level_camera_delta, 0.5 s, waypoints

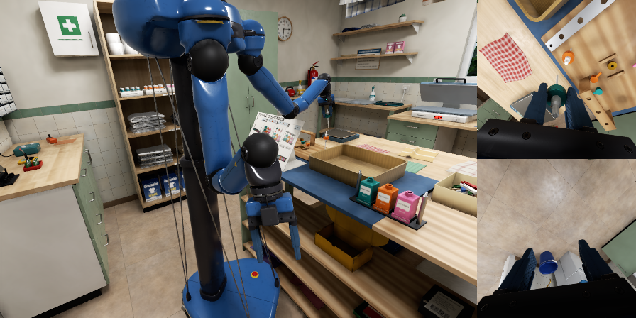R 65 374 392, 13 95 -29, 98 -18 -12, 69. L 550 308 1480, 23 96 15, -94 18 29, 30. Base. Camera 555, -2 36 93, 100 5 0

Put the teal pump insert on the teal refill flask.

R500500500 L521469335489477476470 B500500500
